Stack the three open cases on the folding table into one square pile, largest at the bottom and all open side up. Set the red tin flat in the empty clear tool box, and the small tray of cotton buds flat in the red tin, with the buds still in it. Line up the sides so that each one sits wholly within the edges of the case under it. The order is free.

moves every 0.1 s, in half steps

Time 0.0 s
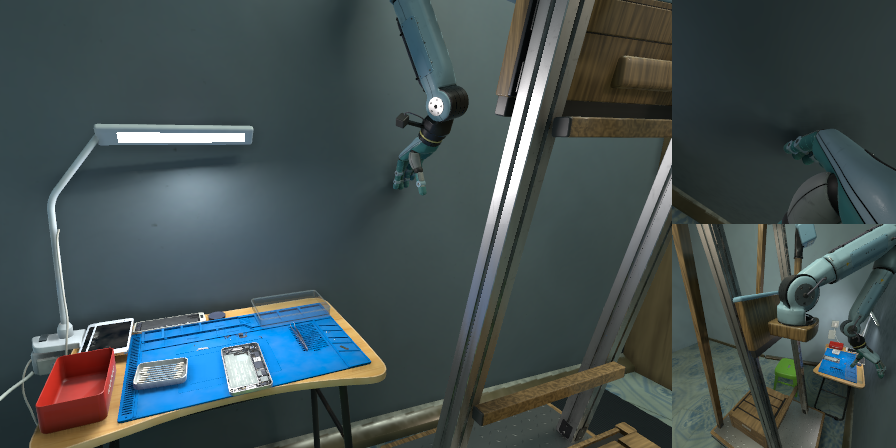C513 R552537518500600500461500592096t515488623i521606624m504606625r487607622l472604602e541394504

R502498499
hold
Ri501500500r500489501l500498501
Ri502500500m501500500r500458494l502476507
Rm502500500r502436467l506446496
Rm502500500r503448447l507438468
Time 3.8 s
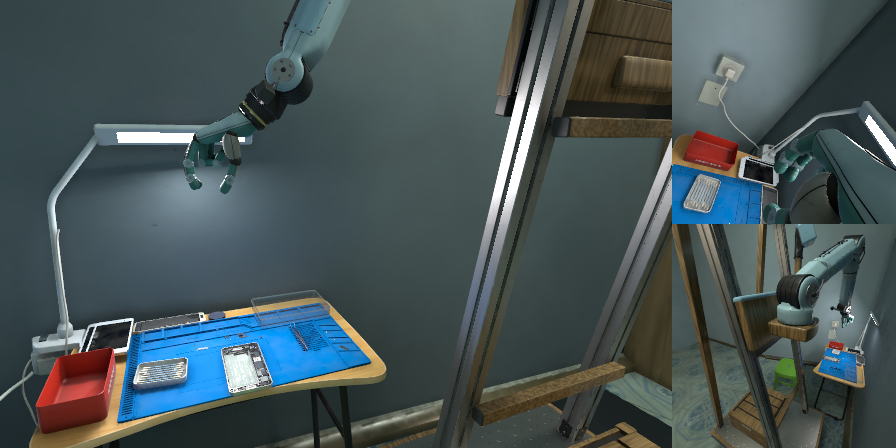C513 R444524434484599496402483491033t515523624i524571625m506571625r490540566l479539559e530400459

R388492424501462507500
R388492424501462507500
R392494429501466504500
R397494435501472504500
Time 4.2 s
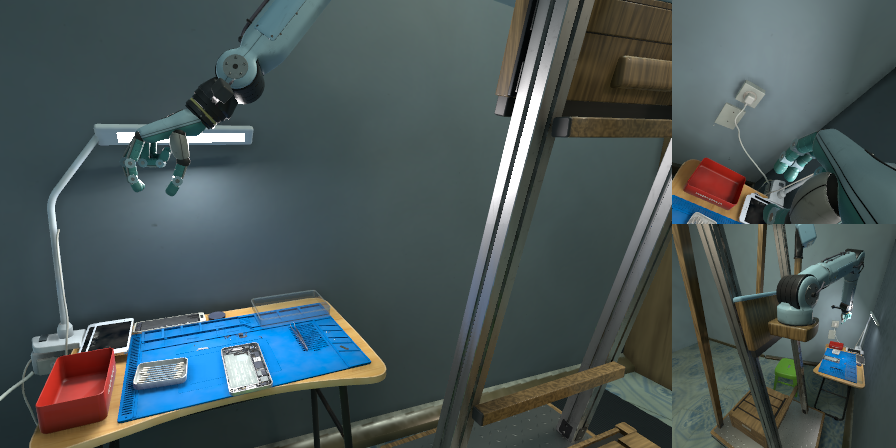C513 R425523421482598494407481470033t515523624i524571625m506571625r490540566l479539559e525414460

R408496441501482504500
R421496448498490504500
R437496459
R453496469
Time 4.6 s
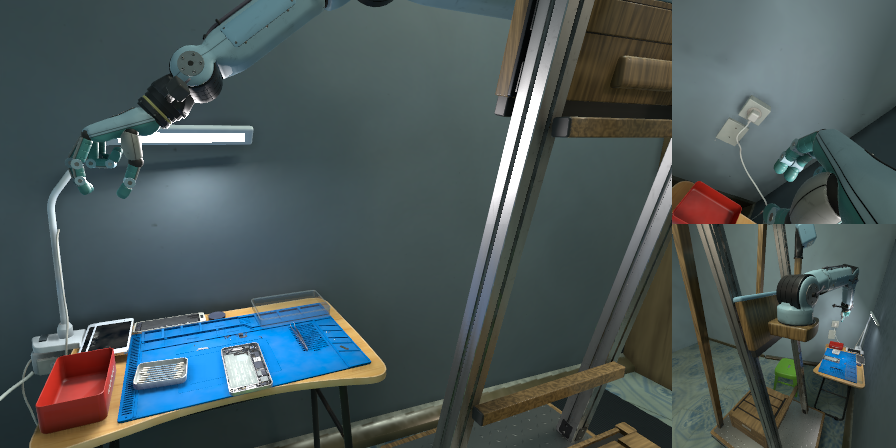C513 R410523412481598492410480462033t515523624i524571625m506571625r490540566l479539559e522430455

R471496480
R485498489
hold
hold
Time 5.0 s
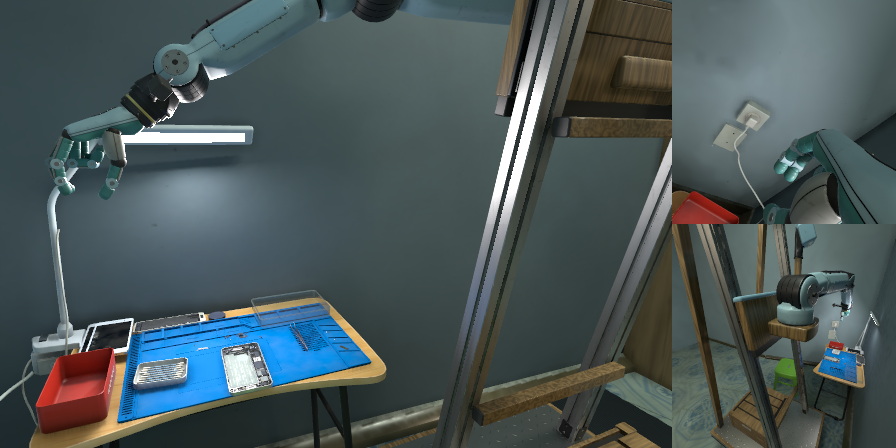C513 R406523409481598492410479462033t515523624i524571625m506571625r490540566l479539559e522436452

hold
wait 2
R503496500
R503494500
hold
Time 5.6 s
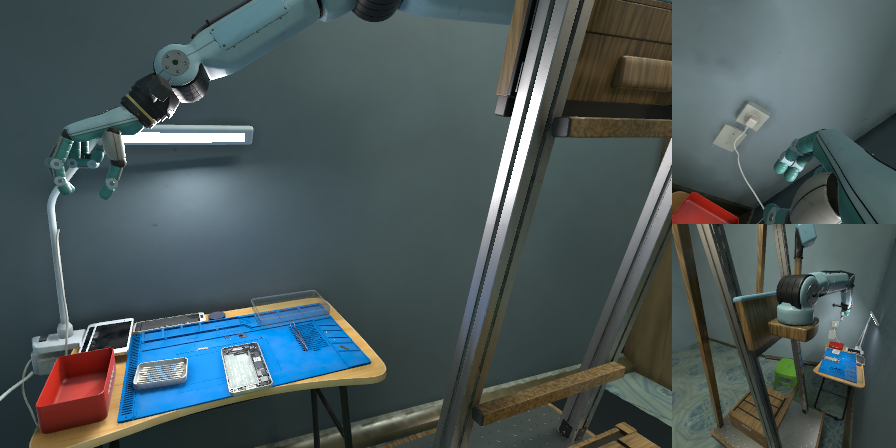C513 R406523409481598492410479462033t515523624i524571625m506571625r490540566l479539559e522436452

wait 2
R503498500
R503502500
R503510500e499512498
R501522502e498524501
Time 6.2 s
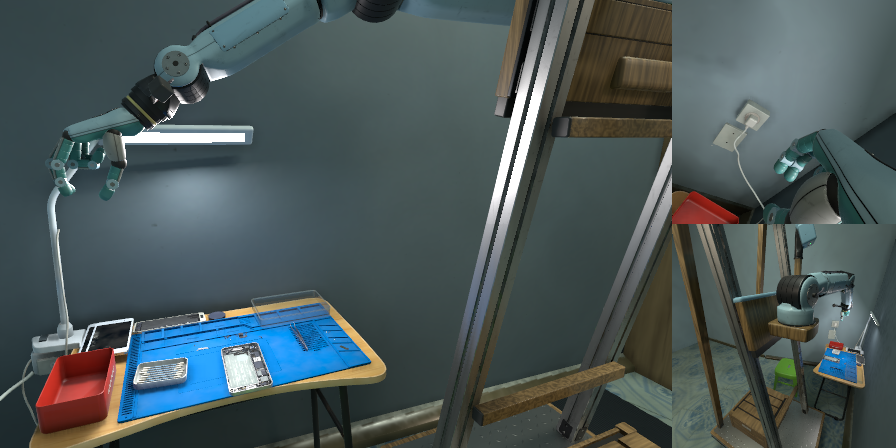C513 R406524409481598492410479462033t515523624i524571625m506571625r490540566l479539559e522436452

R501534502e500536503
R501544502e498546504
R503554500e497554505
R503562500e497562505
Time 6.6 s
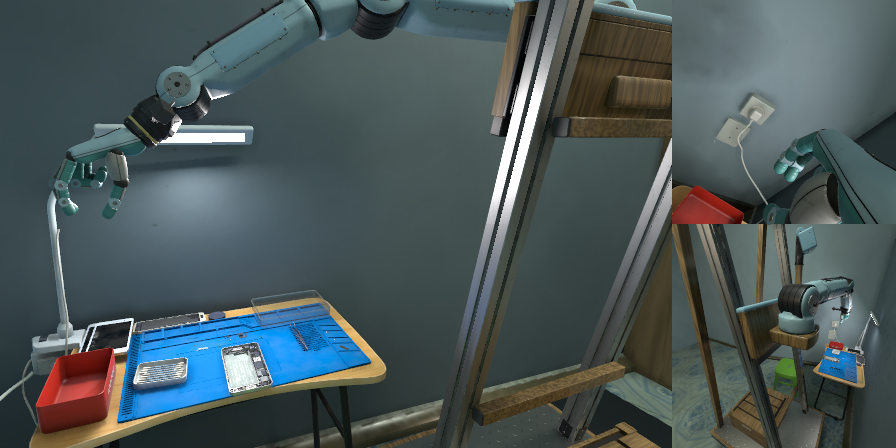C513 R406532410481598492410479462033t515523624i524571625m506571625r490540566l479539559e521443453

R502564499e498564504
R502562499e497562503
R502560499e497560503
R503556500e497556503
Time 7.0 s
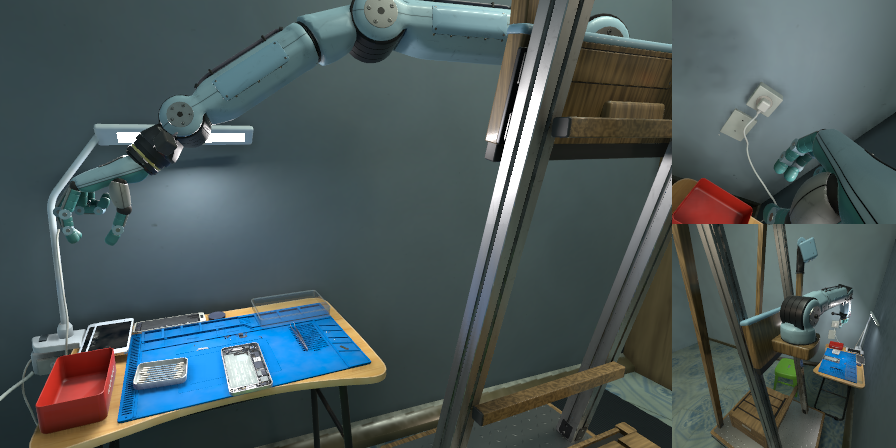C513 R406543410481598492410479462033t515523624i524571625m506571625r490540566l479539559e521454453

R503556500e497554503
R503548500e497548503
R502552499e498552501
R502550499e497552503
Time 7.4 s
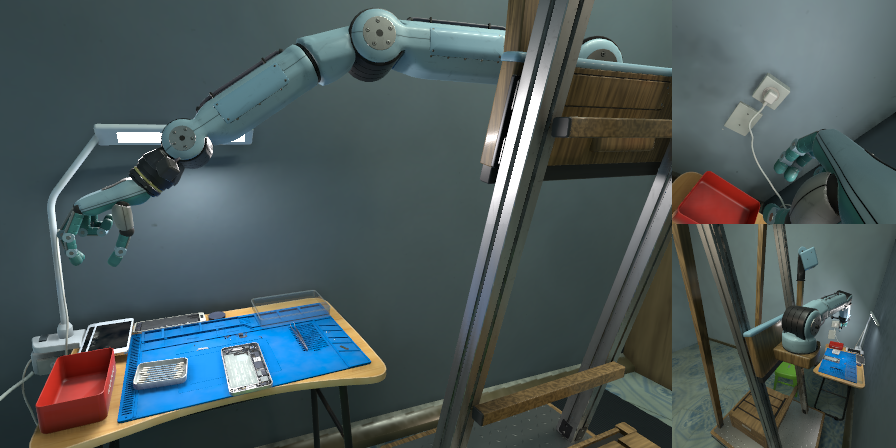C513 R406552410481598492410479462033t515523624i524571625m506571625r490540566l479539559e520462454

R502552499e497554505
R501550502e498552504
R503552500e497552503
R503554500e498554501
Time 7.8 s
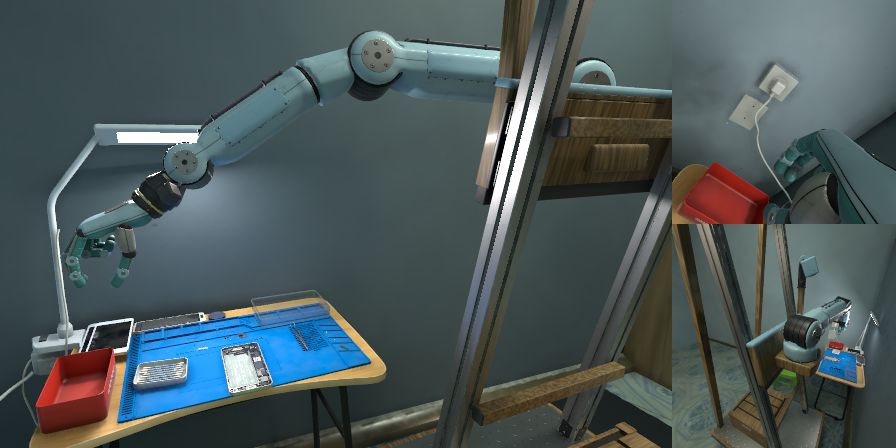C513 R406562410481598492410479462033t515523624i524571625m506571625r490540566l479539559e520471455

R502554499e497556503
R502556499e497558503
R502554499e497556503
R502556499e498556501
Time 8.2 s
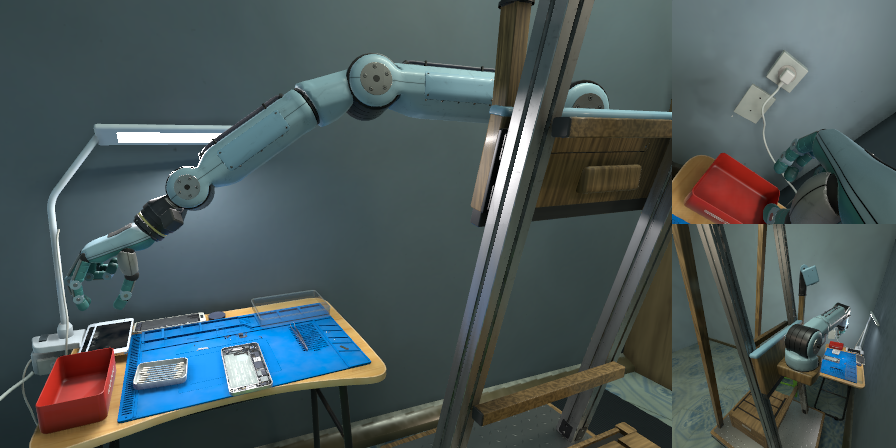C513 R406572410481598492410479462033t515523624i524571625m506571625r490540566l479539559e519480455

R502554499e498554501
R502552499e498552501
R503546500e498548501
R503546500e498548501
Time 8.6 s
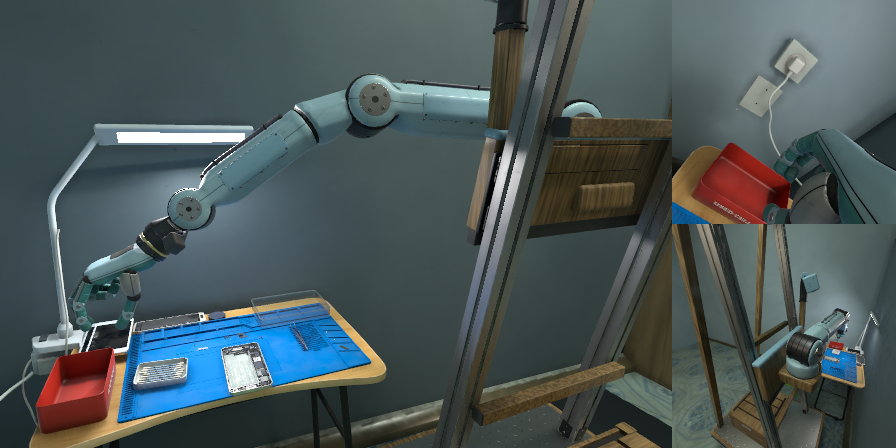C513 R406581410481598492410479462033t515523624i524571625m506571625r490540566l479539559e519489455

R502548499e498550501
R502548499e498550501
R502540499e500542503
R502528499e498532501
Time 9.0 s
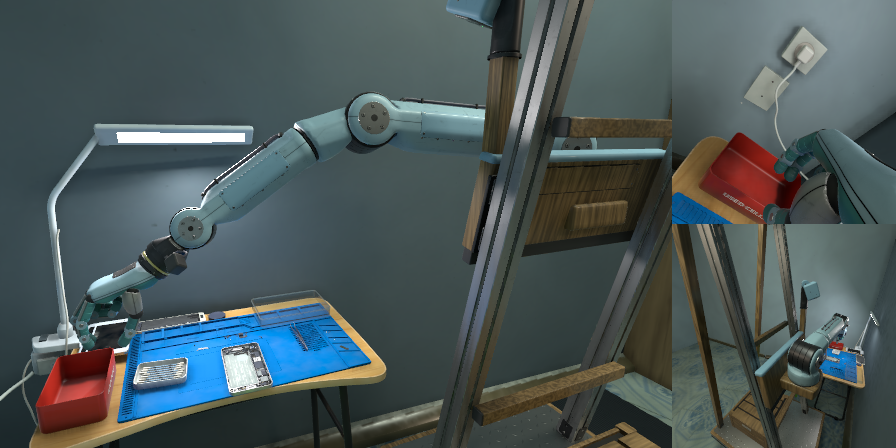C513 R406589410481598492410479462033t515523624i524571625m506571625r490540566l479539559e518497456

R502516499e502518499
Re500510500
hold
hold
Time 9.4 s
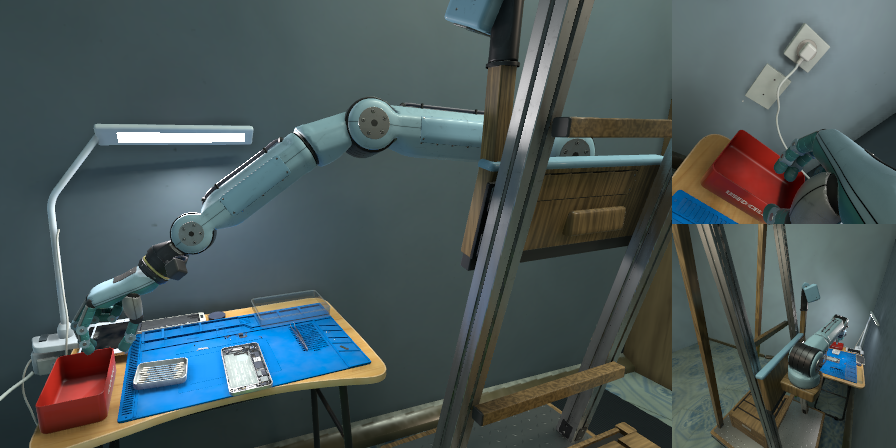C513 R406590410481598492410479462033t515523624i524571625m506571625r490540566l479539559e518499456

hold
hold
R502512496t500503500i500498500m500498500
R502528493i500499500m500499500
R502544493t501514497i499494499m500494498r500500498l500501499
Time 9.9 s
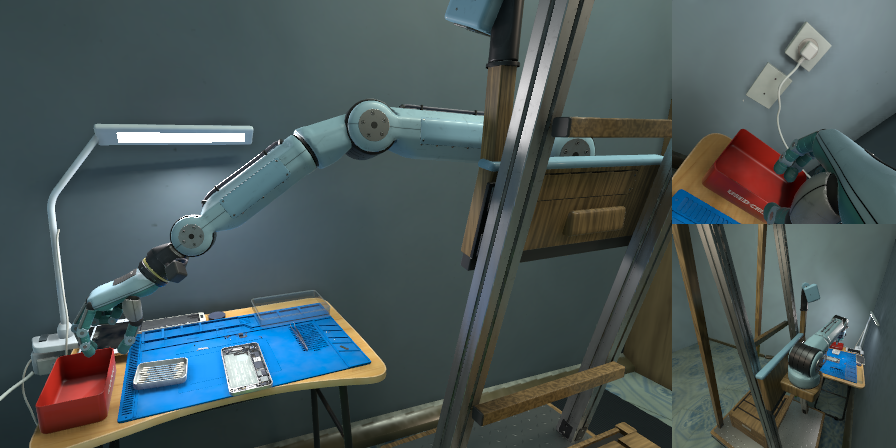C513 R406592409481598492410479462030t515524624i524570625m506569625r490540566l479539559e518501455

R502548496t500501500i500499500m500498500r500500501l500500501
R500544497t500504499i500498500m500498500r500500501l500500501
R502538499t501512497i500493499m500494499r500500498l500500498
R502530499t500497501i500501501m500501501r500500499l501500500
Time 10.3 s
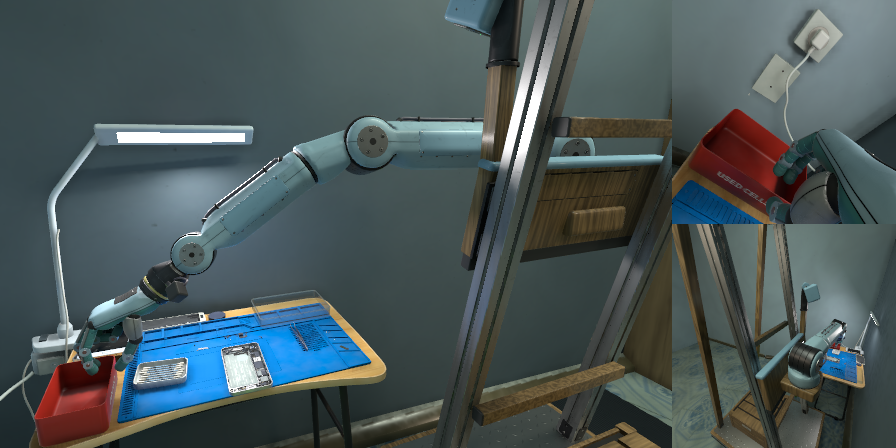C513 R406600408481598492410479462019t516532623i523566625m506566624r490540566l479539559e518508454

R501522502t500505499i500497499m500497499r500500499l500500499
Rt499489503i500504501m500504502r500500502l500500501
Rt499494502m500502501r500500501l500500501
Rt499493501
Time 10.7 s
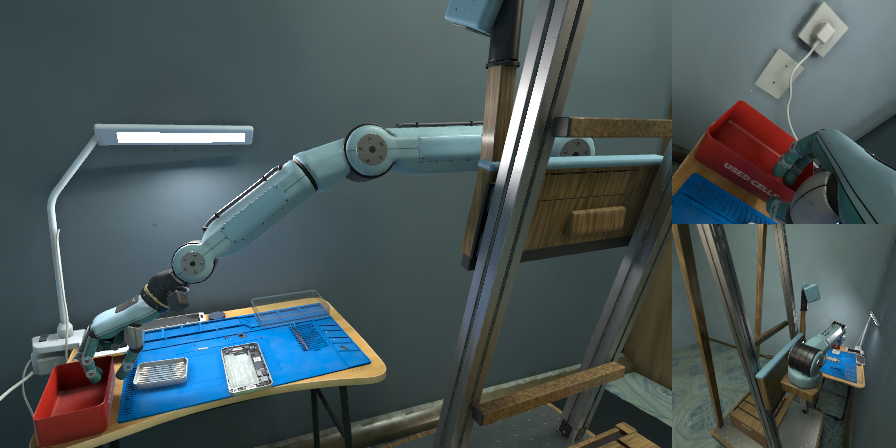C513 R406603409481598492410479462023t515528624i523567625m506566625r490540566l479539559e518511455

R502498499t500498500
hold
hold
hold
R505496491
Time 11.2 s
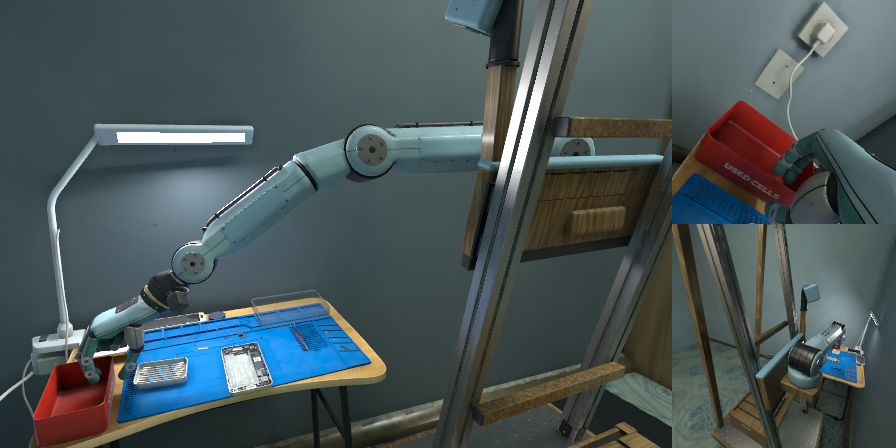C513 R406603409481598492410479462026t515526624i523568625m506567625r490540566l479539560e518511454

R510496481502500499500
R515494472
R519494469
R517494470501498502500
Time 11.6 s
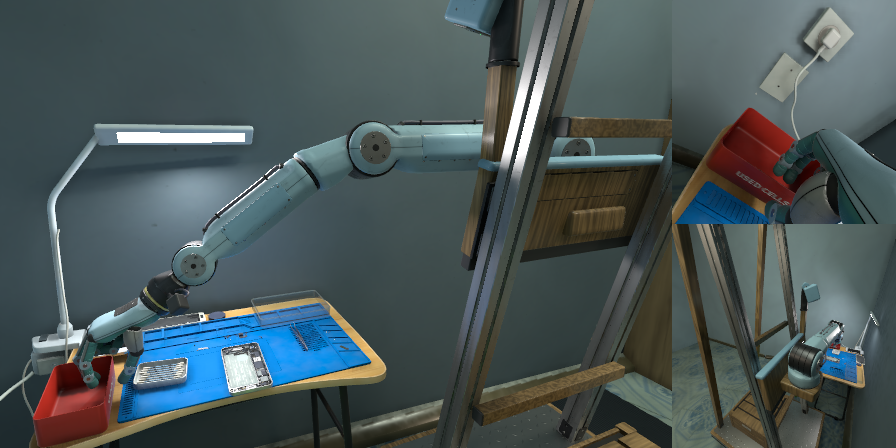C513 R408603404481598492410480462026t515526624i523568625m506567625r490540566l479539560e519510451

R515496477
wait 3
R502498499
hold
hold
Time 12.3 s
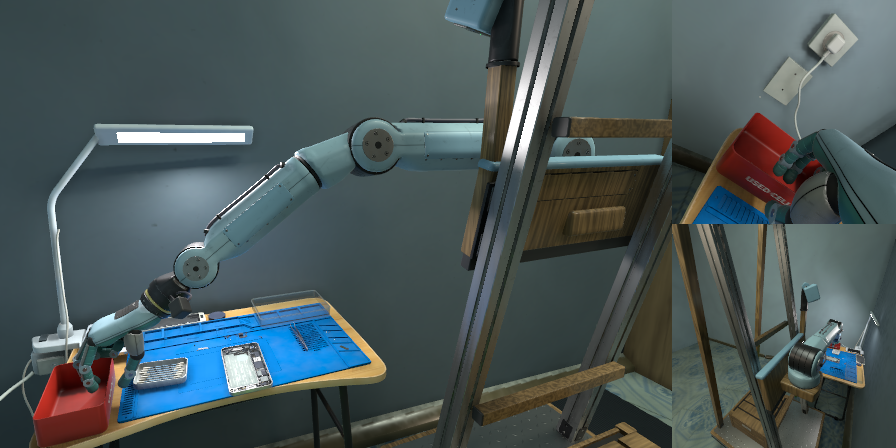C513 R410603402481598492410479461026t515526624i523568625m506567625r490540566l479539560e519508449

hold
Rt500502500i500498500m500498500
Rt500505500i500495500m500495500
Rt500505500
Rt500505500i500495500m500495500
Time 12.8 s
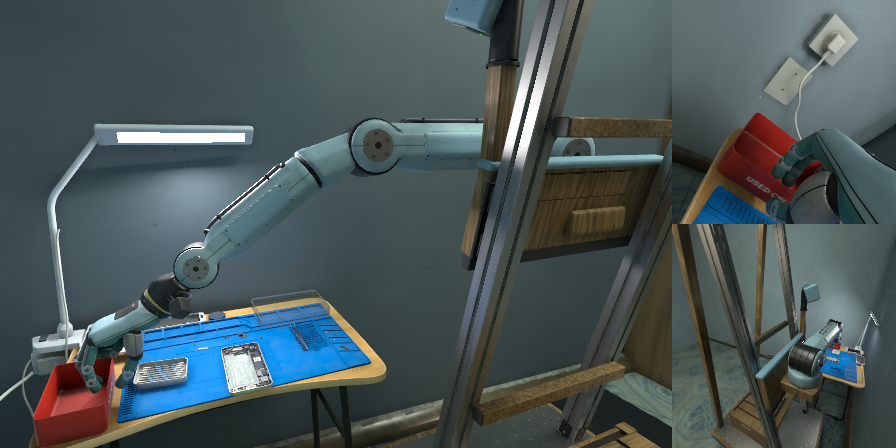C513 R410603402481598492410479461017t515531624i523563625m506562625r490540566l479539560e519508449

Rt500504500i500495500m500495500
Rt500504500i500495500m500495500
Rt500504500i500494500m500495500
Rt500504500i500494500m500495500
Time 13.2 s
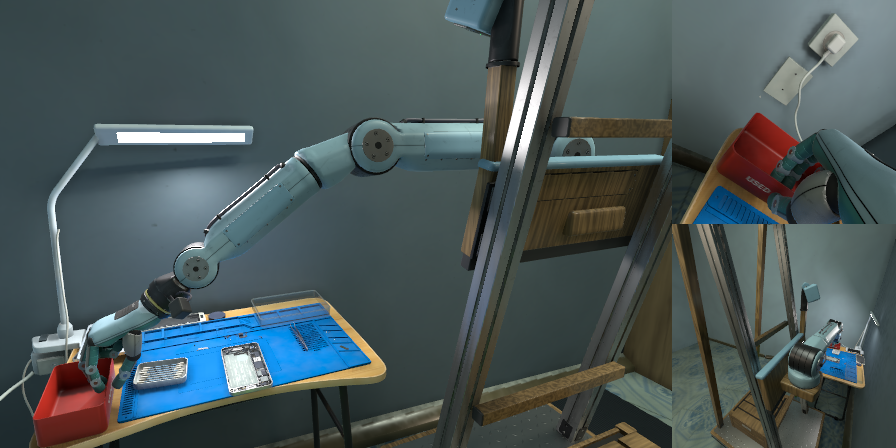C513 R410603402481598492410479461006t515535624i523557626m506557626r490540566l479539560e519508449

Rt500505500i500494500m500495500
Rt500505500i500494500m500495500
Rt500505500m500498500
Rt500506498i499496498m500497498
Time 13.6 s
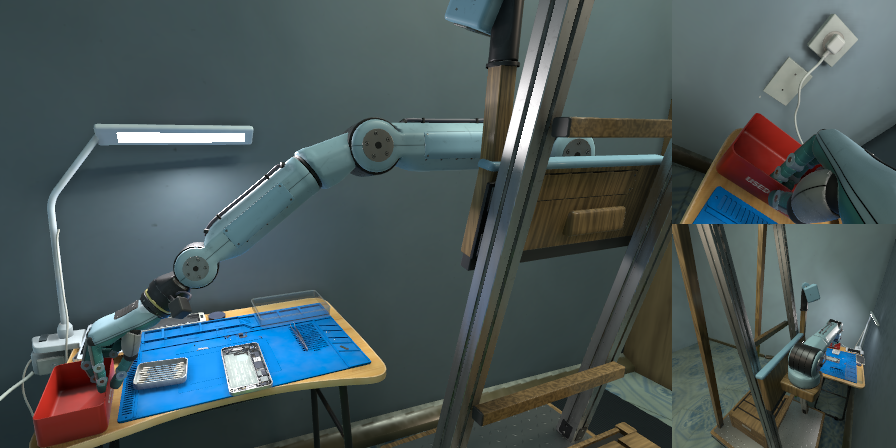C513 R410602402481598492410479461000t515538625i524553626m506553626r490540566l479539560e519508449

Rt502517493i498491496m500492495r500500498l500500498
Rt503526487i496487493m499487492r500500497l501500497
Rt503527487i496486493m499487492
Rt503527487i496485493m498486492r500500497l501501497
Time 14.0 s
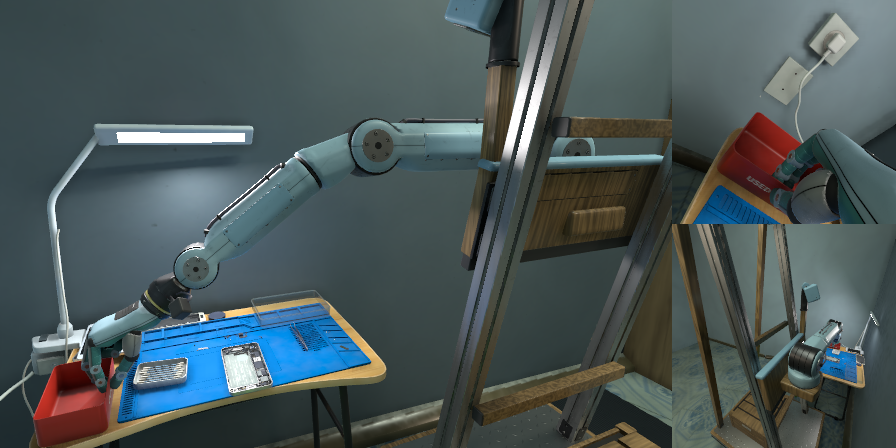C513 R410603402481598492410479461000t515540624i522552625m508552625r490540563l479539557e519508449

Rt504526488r500500497
Rl500500498
Rr500500497l500500498
R502494499
Rr500501497l500501498
